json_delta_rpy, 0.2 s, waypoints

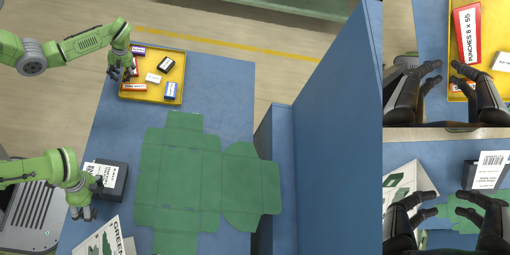R 436 -191 991, 21 0 -98, 1 100 0, 32, tips 18 -24 131, 18 24 131, -18 24 131, -18 -24 131. L 397 392 845, 0 0 -100, 100 2 0, 15, tips 18 16 147, 18 -16 147, -18 -16 147, -18 15 147. Base. Camera 617 -533 2064, 6 52 -85, 99 11 13

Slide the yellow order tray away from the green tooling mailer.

{"right": {"position": {"x": -0.4, "y": -0.2, "z": 0.2}, "rotation": {"roll": -0.1, "pitch": 0.0, "yaw": 0.0}, "thumb": {"thumb_x": 0.0, "thumb_y": -0.1, "thumb_z": 0.0}, "index": {"index_x": 0.0, "index_y": -0.1, "index_z": -0.3}, "middle": {"middle_x": 0.0, "middle_y": -0.1, "middle_z": -0.3}, "ring": {"ring_x": 0.0, "ring_y": 0.1, "ring_z": -0.3}}, "left": {"position": {"x": -0.1, "y": 0.1, "z": -1.5}, "grip": 0.13, "thumb": {"thumb_x": 0.0, "thumb_y": 0.5, "thumb_z": 0.4}, "index": {"index_x": 0.0, "index_y": -0.6, "index_z": 0.2}, "middle": {"middle_x": 0.0, "middle_y": -0.8, "middle_z": 0.3}, "ring": {"ring_x": 0.0, "ring_y": 0.2, "ring_z": 0.3}}, "base": {"forward": -0.1, "left": -0.1, "turn_left": 0.0}}
